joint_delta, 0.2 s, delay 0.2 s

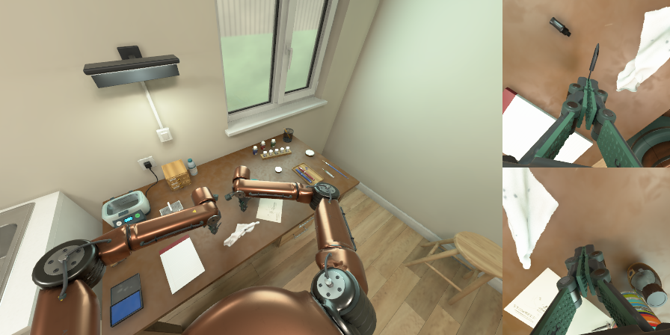R joints 55 60 -49 110 75 -94 -51, 593 -280 804, 0 0 -100, 96 29 0, 0. L joints 97 26 -87 98 91 -76 -151, 550 -87 827, 0 0 -100, -88 -47 0, 0. Torso joints 321. Camera 135 -43 1625, 61 -38 -70, -53 -85 0

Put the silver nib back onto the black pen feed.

R502476477488483519401501 L499502501502501499494499
